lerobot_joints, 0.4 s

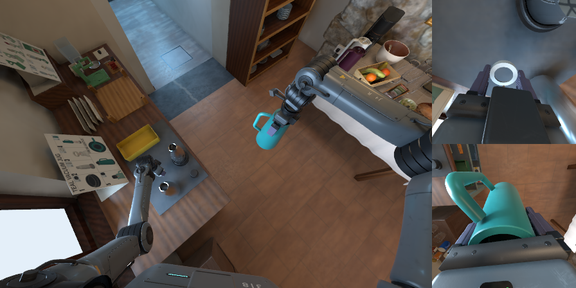R joints 89 31 -99 77 -80 1 -98, 566 -224 1286, 0 -1 -100, 80 -60 1, 90. L joints 2 0 22 65 1 -67 -46, 374 380 913, -1 0 -100, -39 -92 0, 58. Torso joints 788. Base. Camera 215 6 1896, 36 4 -93, 11 -99 0
{"right_j1.pos": 89.0, "right_j2.pos": 31.4, "right_j3.pos": -99.5, "right_j4.pos": 76.5, "right_j5.pos": -80.2, "right_j6.pos": 1.1, "right_j7.pos": -97.6, "right_grip.pos": 96, "left_j1.pos": 2.0, "left_j2.pos": 0.2, "left_j3.pos": 22.3, "left_j4.pos": 64.6, "left_j5.pos": 1.5, "left_j6.pos": -66.9, "left_j7.pos": -46.4, "left_grip.pos": 62, "t1.pos": 788.5, "forward.pos": 0.0, "left.pos": 0.0, "turn_left.pos": 0.0}

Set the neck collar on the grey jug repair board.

{"right_j1.pos": 89.0, "right_j2.pos": 31.4, "right_j3.pos": -99.4, "right_j4.pos": 76.5, "right_j5.pos": -80.2, "right_j6.pos": 1.2, "right_j7.pos": -97.7, "right_grip.pos": 85, "left_j1.pos": 7.1, "left_j2.pos": 1.8, "left_j3.pos": 23.3, "left_j4.pos": 49.8, "left_j5.pos": 2.2, "left_j6.pos": -57.2, "left_j7.pos": -47.9, "left_grip.pos": 51, "t1.pos": 788.6, "forward.pos": -0.1, "left.pos": 0.0, "turn_left.pos": 0.0}
